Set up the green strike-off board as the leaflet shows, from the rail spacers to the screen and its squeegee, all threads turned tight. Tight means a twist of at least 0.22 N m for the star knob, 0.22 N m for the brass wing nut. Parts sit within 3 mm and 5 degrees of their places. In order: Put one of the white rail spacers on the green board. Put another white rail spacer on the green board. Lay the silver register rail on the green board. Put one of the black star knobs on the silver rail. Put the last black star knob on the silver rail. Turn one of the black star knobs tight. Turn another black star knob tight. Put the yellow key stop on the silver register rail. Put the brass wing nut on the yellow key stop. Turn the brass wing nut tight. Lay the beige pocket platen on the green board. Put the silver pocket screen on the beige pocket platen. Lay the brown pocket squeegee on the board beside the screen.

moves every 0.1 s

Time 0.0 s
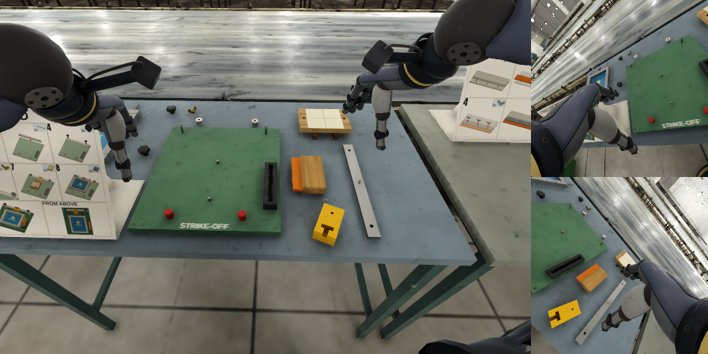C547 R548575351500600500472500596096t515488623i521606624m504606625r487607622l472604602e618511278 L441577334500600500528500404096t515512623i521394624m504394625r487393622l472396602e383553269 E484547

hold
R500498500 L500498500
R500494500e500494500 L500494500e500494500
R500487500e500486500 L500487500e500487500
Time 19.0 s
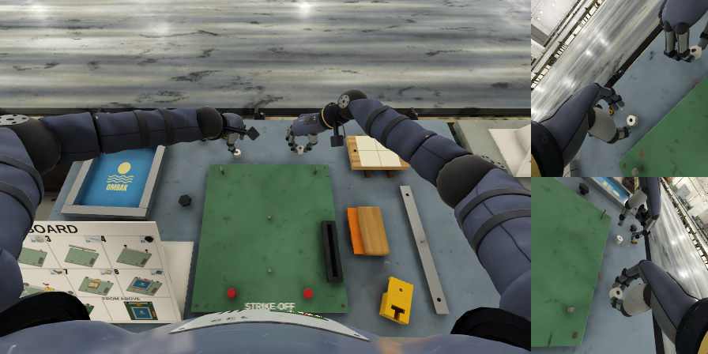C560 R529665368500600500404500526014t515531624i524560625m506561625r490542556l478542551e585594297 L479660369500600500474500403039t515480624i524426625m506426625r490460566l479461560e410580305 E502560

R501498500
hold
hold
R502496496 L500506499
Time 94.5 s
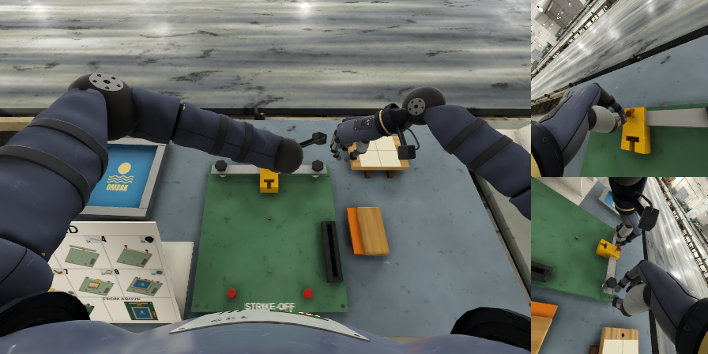C560 R552642344500600500403500526000t516535623i517555624m506544572r490540564l479540558e618590273 L501655348498600505546505411000t515458624i516445625m506455563r490458556l478458551e443571316 E502560

Rt500502500i500498500m500499500r500500499l501500500
Rt501508498i501491498m500500497r500500497l500500497
Rt500499501i499504501m500500501r500500501l500500501
Ri499507502r500500502l500500502
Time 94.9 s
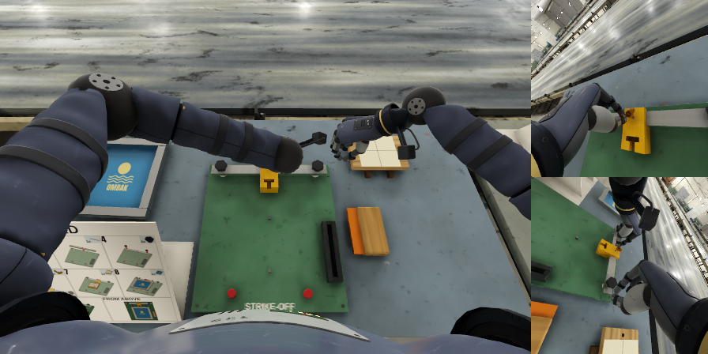C560 R552642344500600500403500526000t516536623i516555624m506544573r490540565l479539558e618590273 L501655348498600505546505411000t515458624i516445625m506455563r490458556l478458551e443571316 E502560

Rt499495502m500500502l500500502
hold
hold
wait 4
L500500498501501500500
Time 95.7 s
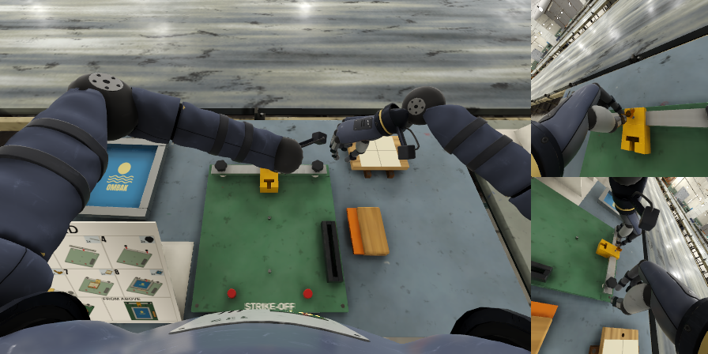C560 R552642344500600500403500526004t515533625i516560626m506544574r490540566l478539560e618590273 L501655348498600505546505411000t515458624i516445625m506455563r490458556l478458551e443571317 E502560

L500501497
L500503498
L500504499t501490496i502512495r500499499
L500505500
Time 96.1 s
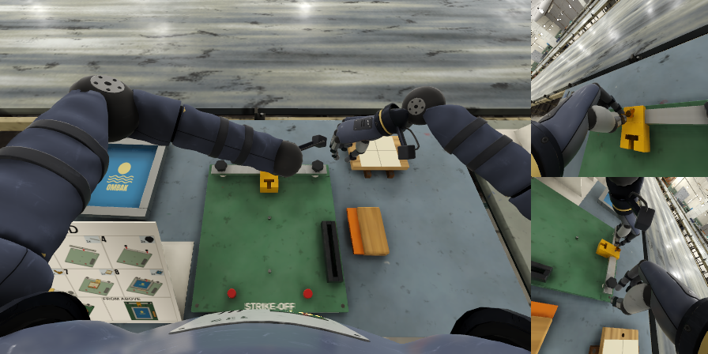C560 R552642344500600500403500526004t515533625i516560626m506544574r490540566l478539560e618590273 L502656347498600505545506411000t515458624i516445625m506455563r490458556l478458551e443572316 E502560

L500506500
L500504500
L500502500
hold
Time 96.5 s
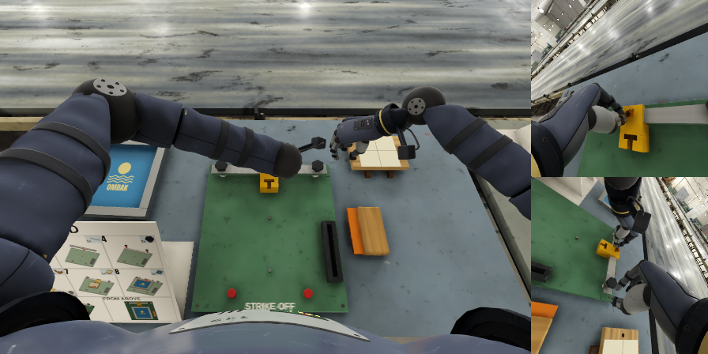C560 R552642344500600500403500526004t515533625i516560626m506544574r490540566l478539560e618590274 L502657347498600506545506411000t514459624i516446625m506455563r490457556l478458551e443573316 E502560

hold
Lt502492497i502508497
Lt501497499i501503499
Lt500501500i500499500
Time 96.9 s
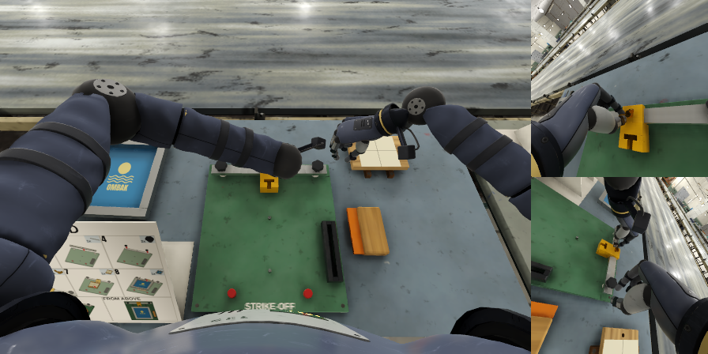C560 R552642344500600500403500526004t515533625i516560626m506544574r490540566l478539560e618590274 L501657347498600506545506411000t515459624i517445625m506455563r490457556l478458551e443573316 E502560

Lt500502500i499498500
Lt500503500i499497500
Lt500504500i499496500
Lt500508500i499494500m500502503r500502504l501502503
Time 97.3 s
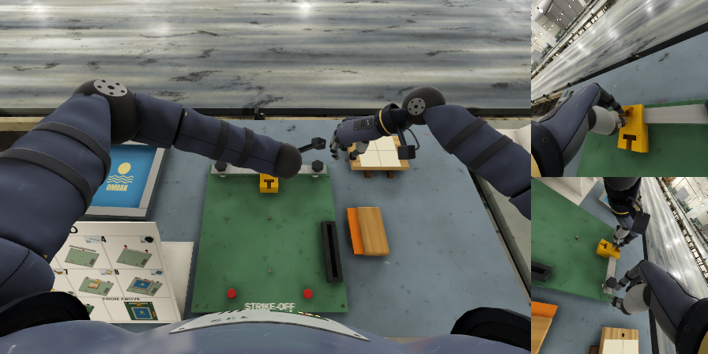C560 R552642344500600500403500526004t515533625i516560626m506544574r490540566l478539560e617590273 L501658347498600505545506411000t514462624i516442625m506455563r490457556l478458551e443573316 E502560

Lt501507500m500501507r500501503l501503504
Lm500500506r500502507l500502504
Lm500500504r500501504
L500499500m500500502l500500502
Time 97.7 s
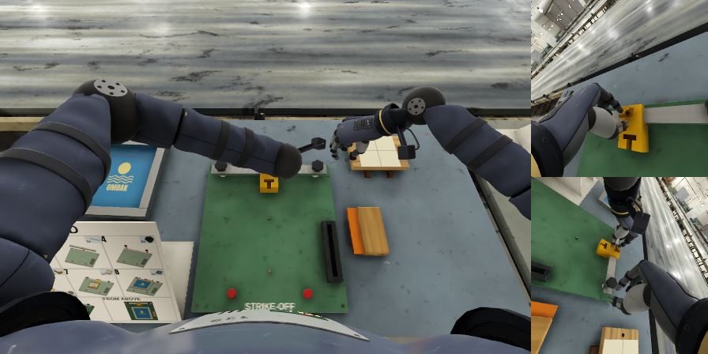C560 R552642344500600500403500526004t515533625i516560626m506544574r490540566l478539560e618590273 L502658347498600505545506411008t515469624i515437625m507456569r490459562l478460555e443573316 E502560

L500494500m500500502r500500502
L500489500m500500502r500500502l501500502
L500486500m500500502r500500502
L500486500m500500502r500500502l500500502
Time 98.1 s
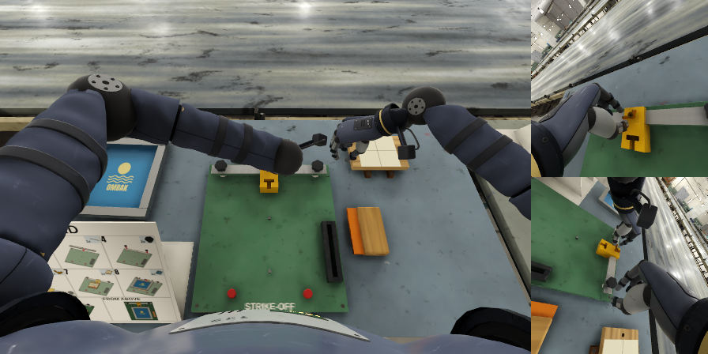C560 R552642344500600500403500526004t515533625i516560626m506544574r490540566l478539560e618590273 L502654347498600506545506411008t515469624i515437625m507457571r490459564l479460557e442571317 E502560

L500491499m500500502r500500502l500500502
Lm499500502
hold
hold
Lt504498501i500496501m500500502
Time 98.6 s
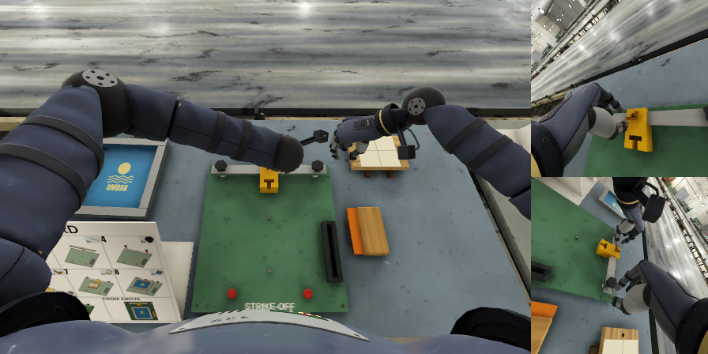C560 R552642344500600500403500526004t515533625i516560626m506544574r490540566l478539560e618590273 L502651347498600505545506411008t515469624i515437625m506457574r490459566l478460559e442570317 E502560

Lt527486497i499478501m500500514r500501507l500500501
Lt546468485i501448493m498472545r498493532l500500517
Lt546452468i507435479m497419545r494453553l493479541
Lt522445457i509447475m498398517r491408534l481436537
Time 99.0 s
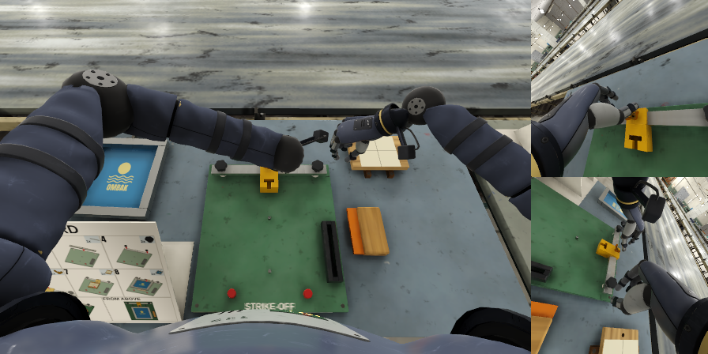C560 R552642344500600500403500526004t515533625i516560626m506544574r490540566l478539560e618590273 L502651347498600505545506411011t551451618i515402624m505448606r490459586l479462568e442570317 E502560

Lt497454462i509469479m501420488r490406501l479423513
Lt490473477i506488490m501466482r499438478l486438487
Lt493491493i504497498m501493494l496474485
Lt497504506i503508507m500524514r503503503
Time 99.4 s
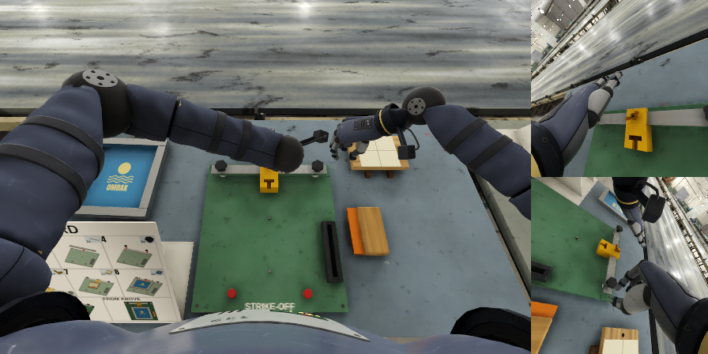C560 R552642344500600500403500526004t515533625i516560626m506544574r490540566l478539560e618590273 L502651347498600505545506411027t560398574i526360600m504353609r481358600l459381589e442570317 E502560

Lt493512514i503515512m501579511r504554521l503522513
Lt484518517i502526518m501603472r507597498l513565509
Lt477517513m501578444r507592456l519580477
Lt480513507r504552441l514557453
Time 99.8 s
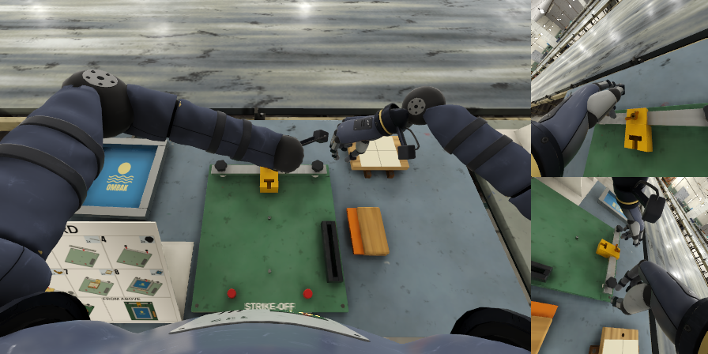C560 R552642344500600500403500526004t515533625i516560626m506544574r490540566l478539560e618590273 L502651347498600505545506411000t544414592i529383618m505457591r489451601l470443598e442570317 E502560

Lt488504501i500507503r501512461l508520458
Lt497503500m500500493r501500487l503501484
Lt500502500m500499494r500499494l501499495
L501500495500501500500l501499497
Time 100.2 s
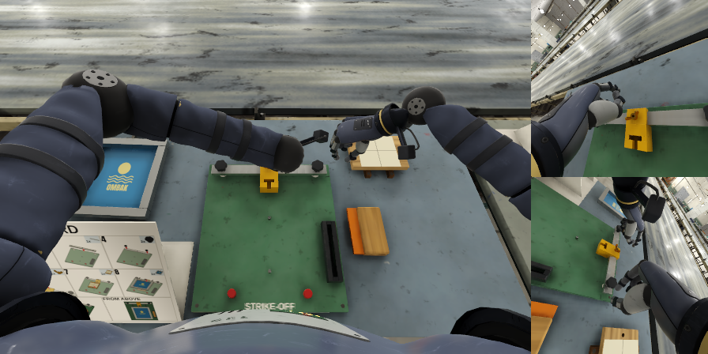C560 R552642344500600500403500526004t515533625i516560626m506544574r490540566l478539560e618590273 L502651347498600505545506411000t534420594i529390621m505460566r490463561l478463557e442570317 E502560

L503500485499503500500e500497501
L506499472498506499500t499501500l500500499e500497501
L510498460497509499500
L510499460497509499500
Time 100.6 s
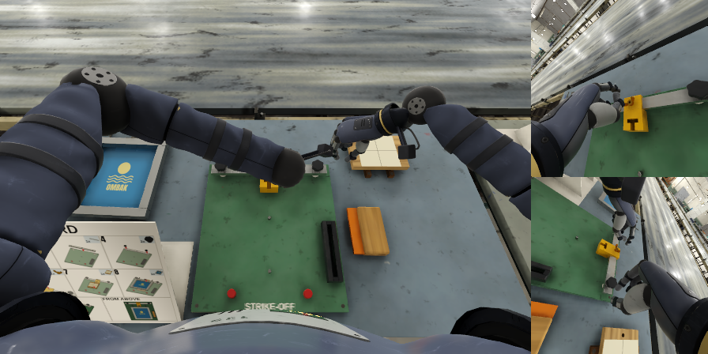C560 R552642344500600500403500526004t515533625i516560626m506544574r490540566l478539560e618590273 L504651335499600503537503407000t533422594i529390621m505460564r490462559l478462555e442569317 E502560

L507502472497507499500
L504503486
L501502495
hold
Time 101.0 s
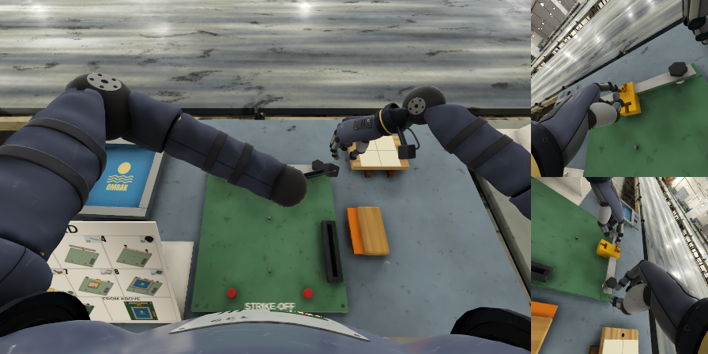C560 R552642344500600500403500526004t515533625i516560626m506544574r490540566l478539560e618590273 L507651327500600501531501405000t533422594i529390621m505460564r490462559l478462555e442571317 E502560

L500500500
hold
hold
hold
L501500500
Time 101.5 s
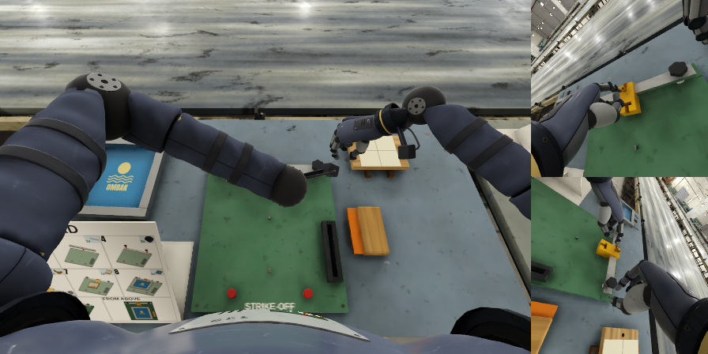C560 R552642344500600500403500526004t515533625i516560626m506544574r490540566l478539560e618590273 L507651327500600500531500405000t533422594i529390621m505460564r490462559l478462555e442571317 E502560

Le502496501
hold
hold
hold
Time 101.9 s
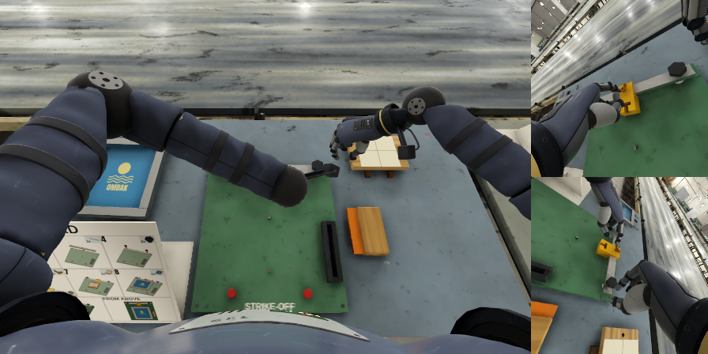C560 R552642344500600500403500526004t515533625i516560626m506544574r490540566l478539560e618590273 L507652327500600500531500405000t533422594i529390621m505460564r490462559l478462555e443570317 E502560

L500506500500501500500
L500513501
L500516501e499516495
L499515500e495521493
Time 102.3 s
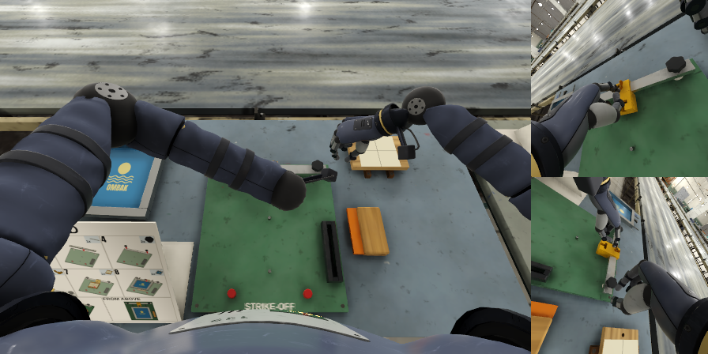C560 R552643344500600500403500526004t515533625i516560626m506544574r490540566l478539560e617590273 L507657328500600500530500405000t533422594i529390621m505460564r490462559l478462555e443574316 E502560

L489509502
L481503505
L484500514
L492500521
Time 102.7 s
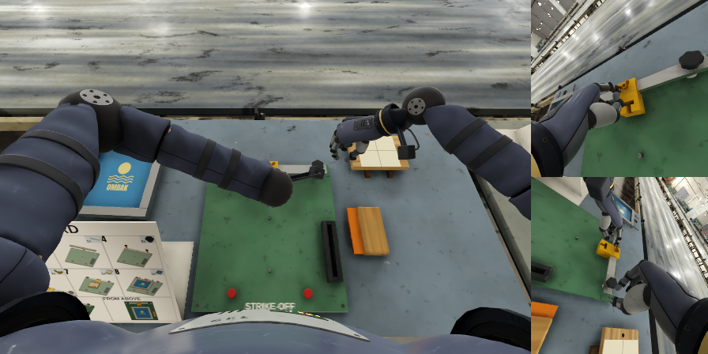C560 R552642344500600500403500526004t515533625i516560626m506544574r490540566l478539560e618590274 L501659332500600500530500405000t533422594i529393622m505460564r490462559l478462555e437576315 E502560

L503500523i499499500
L514500519e514498502
L522500508i501497499e522500502
L524500497500500500500i502495499
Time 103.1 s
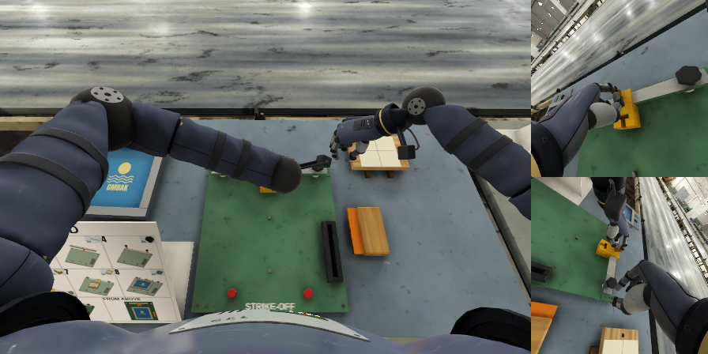C560 R552642343500600500403500526004t515533625i516560626m506544574r490540566l478539560e618590273 L507659337500600500531500405000t533422594i526391621m505460564r490462559l478462555e441575315 E502560

L519499485i503496499
L510500477i503499500
L497500476i503503501
L486500479e490500500
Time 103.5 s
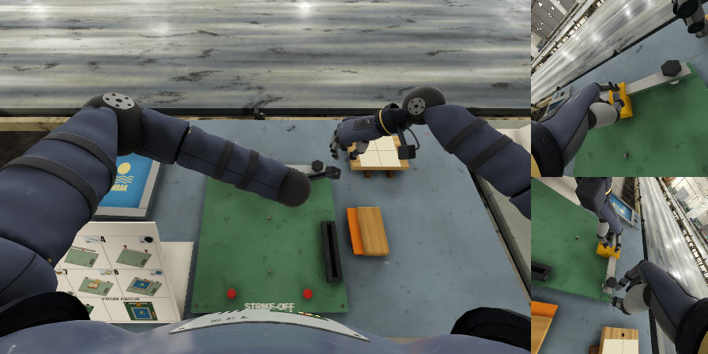C560 R552642344500600500403500526004t515533625i516560626m506544574r490540566l478539560e617590273 L509658329500600500530500405000t533422594i532386620m505460564r490462559l478462555e444578314 E502560

L478501490i499505502e483495501
L476501503i498505502
L482501515
L490500522
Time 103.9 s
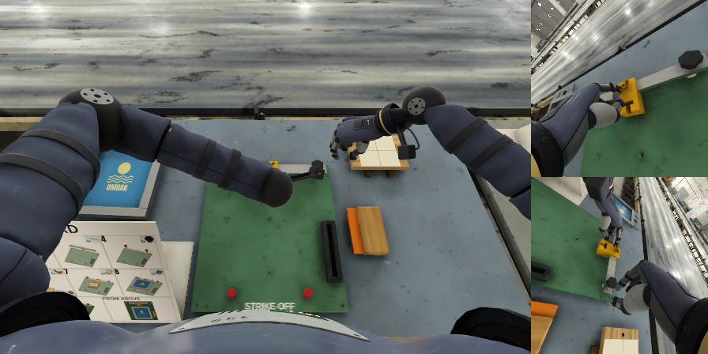C560 R552642344500600500403500526004t515533625i516560626m506544574r490540566l478539560e618590274 L501659332500600500530500405000t533422594i531394623m505460564r490462559l478462555e437576315 E502560

L503500523i498498499
L514500520i497497499
L522500509i498496498e521502501
L524499497i501495498e522501501
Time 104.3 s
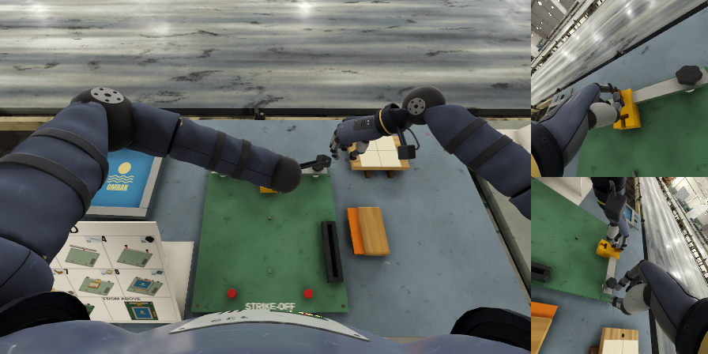C560 R552642344500600500403500526004t515533625i516560626m506544574r490540566l478539560e618590273 L506659338500600500531500405000t533422594i525394623m505460564r490462559l478462555e441576315 E502560

L519499485i502495498
L511500477i502498499
L498500476i503500500
L487500479i503501501
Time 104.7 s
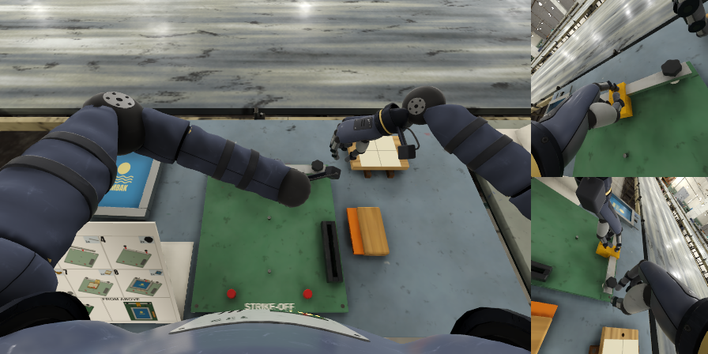C560 R552642343500600500403500526004t515533625i516560626m506544574r490540566l478539560e617590273 L509659329500600500530500405000t533422594i530384619m505460564r490462559l478462555e444577314 E502560

L479500490i501505502
L476500502i498506503e481493501
L481501514i497505502
L489501522i497502501
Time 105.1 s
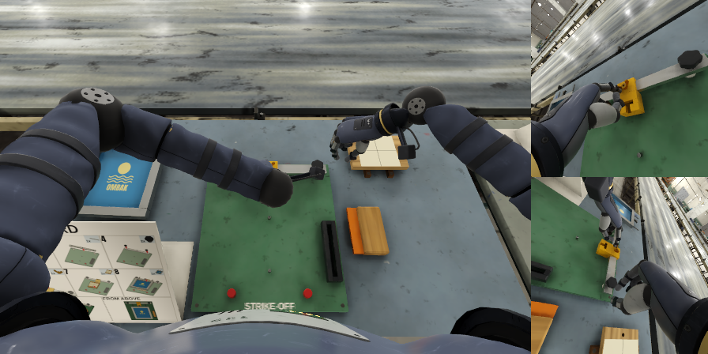C560 R552642344500600500403500526004t515533625i516560626m506544574r490540566l478539560e618590274 L501659332500600500530500405000t533422594i531393622m505460564r490462559l478462555e437576315 E502560

L502500524i497499500
L514500520
L522500509e521501501
L524499497i501496499e522501501
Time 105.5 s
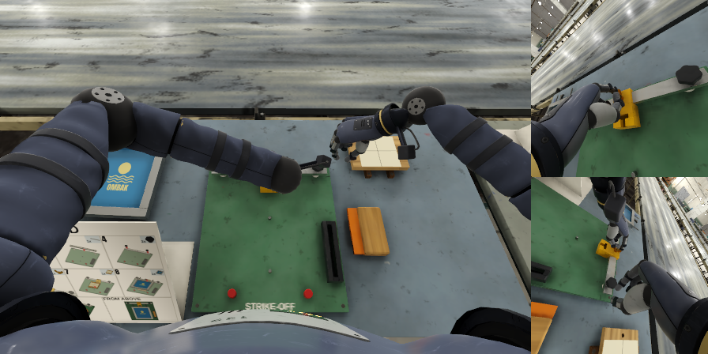C560 R552642344500600500403500526004t515533625i516560626m506544574r490540566l478539560e618590273 L507659337500600500531500405000t533422594i526391622m505460564r490462559l478462555e441576315 E502560

L519499485i502496498
L511500477
L498500476i503500500
L486500479i502503501
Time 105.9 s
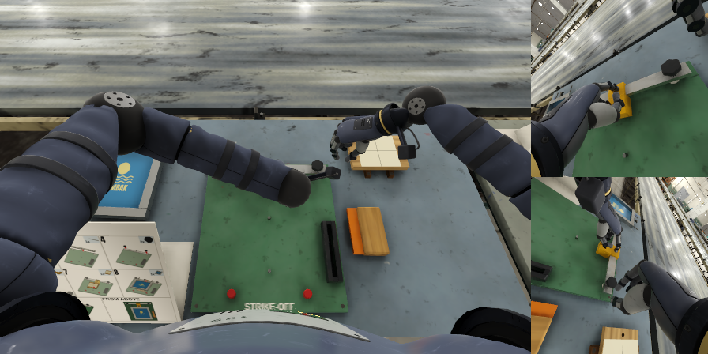C560 R552642343500600500403500526004t515533625i516560626m506544574r490540566l478539560e617590273 L509659329500600500530500405000t533422594i530384619m505460564r490462559l478462555e444577314 E502560

L478500490
L476500503i498505502e481493501
L481501515i497504502
L490501522i497502501
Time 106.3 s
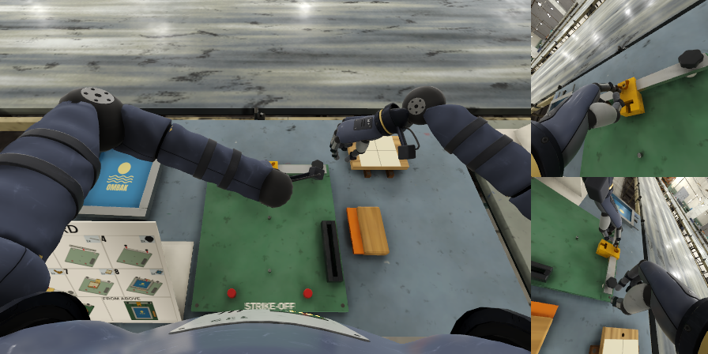C560 R552642344500600500403500526004t515533625i516560626m506544574r490540566l478539560e618590274 L501659332500600500530500405000t533422594i530393622m505460564r490462559l478462555e437576315 E502560

L503500523i498500500
L514499520i498497499
L522499509
L525499497i502495498e523503500
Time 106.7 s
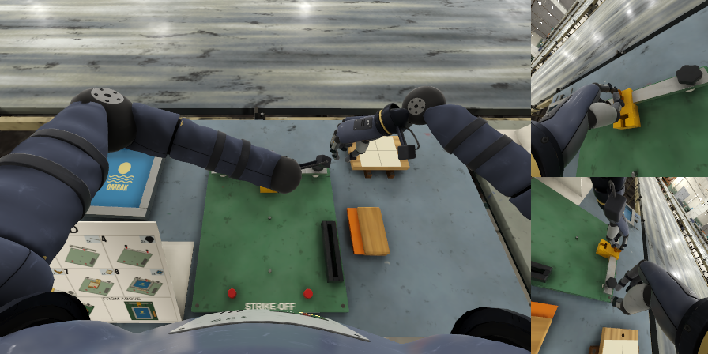C560 R552642344500600500403500526004t515533625i516560626m506544574r490540566l478539560e618590273 L507659337500600500531500405000t533422594i525392622m505460564r490462559l478462555e441576315 E502560

L520499485i503495498e518502500
L510500477e509503499
L497501476i503501501
L486500479i502502501
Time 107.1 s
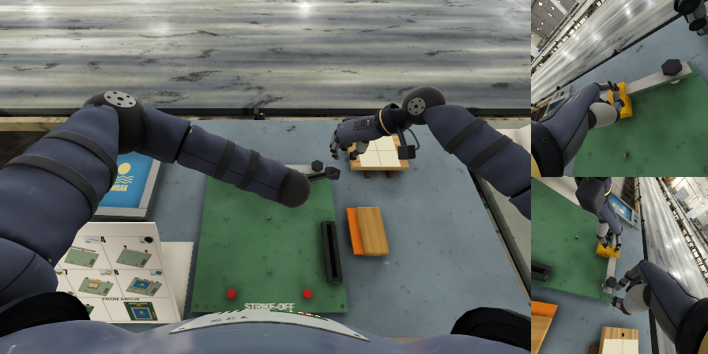C560 R552643344500600500403500526004t515533625i516560626m506544574r490540566l478539560e617590273 L509659329500600500531500405000t533422594i531384619m505460564r490462559l478462555e444577314 E502560

L479500490i501504502
L476501502i498504502e477501498
L481501514i497505502e479503497
L490501522i497503501e487502498
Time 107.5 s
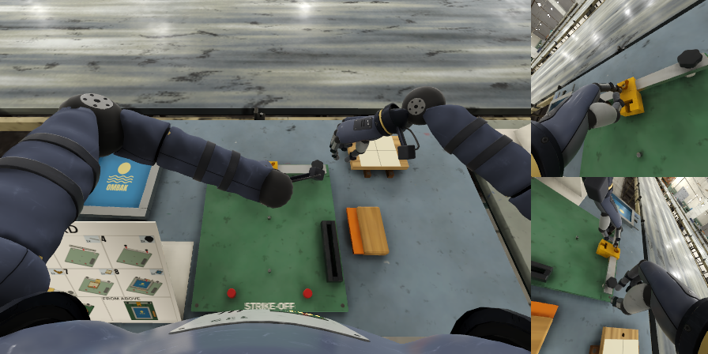C560 R552642344500600500403500526004t515533625i516560626m506544574r490540566l478539560e618590274 L501659331500600500530500405000t533422594i531395623m505460564r490462559l478462555e436578314 E502560

L503500524i497500500
L513500522i497496499
L521501513i500487496
L526502503i503482495
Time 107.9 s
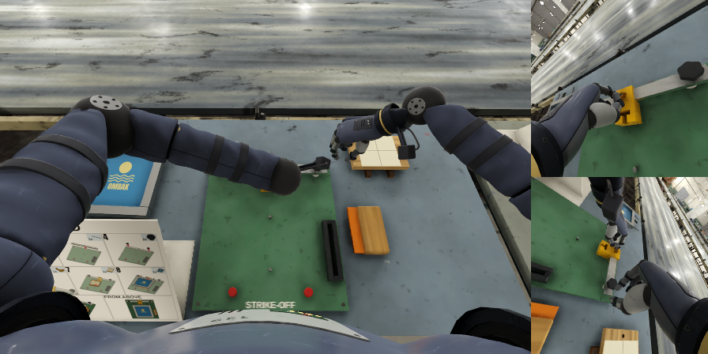C560 R552642344500600501403500526004t515533625i516560626m506544574r490540566l478539560e618590275 L506659337499600500532501405000t533422594i517404624m505460564r490462559l478462555e440579315 E502560

L523501493i510484496
R503502502 L519499485i515486496e511501500
L508498482i518490497
L498496483i520493498
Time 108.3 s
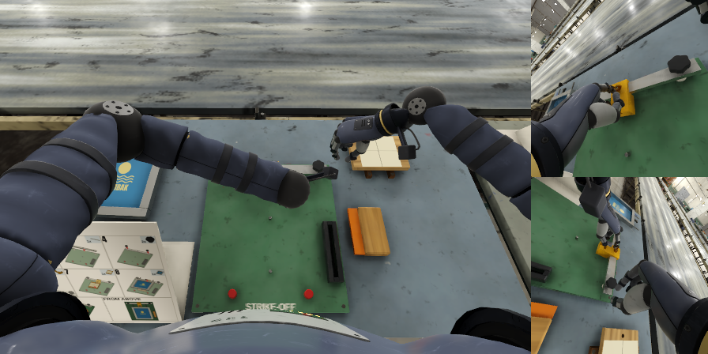C560 R552642343500600500403500526004t515533625i516560626m506544574r490540566l478539560e618590273 L507660329499600500534500406000t533422594i521383618m505460564r490462559l478462555e443581313 E502560

L495489486i518497499
L497482489i514500499
R499499499 L495481495i499505502
L498482501i494506503
